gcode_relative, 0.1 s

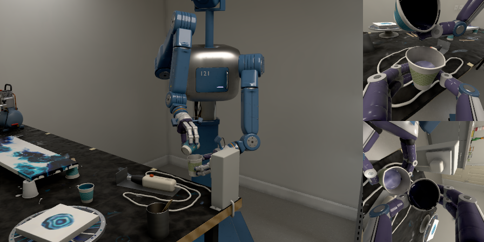R 596 -144 171, 78 19 -60, 57 22 80, 40, tips 0 -28 145, 12 28 146, -12 28 146. L 575 -120 77, 17 -92 -34, -98 -18 0, 45, tips 0 31 146, 12 -32 146, -12 -30 147. Camera 1845 -261 586, -97 6 -25, 7 100 -1

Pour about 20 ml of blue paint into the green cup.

T1 G91 G1 X0.7 Y-0.3 Z-0.1 A2.9 B2.7 C0.0 S25.0
T2 G91 G1 X0.0 Y0.0 Z0.0 A0.0 B0.0 C0.0 S30.4
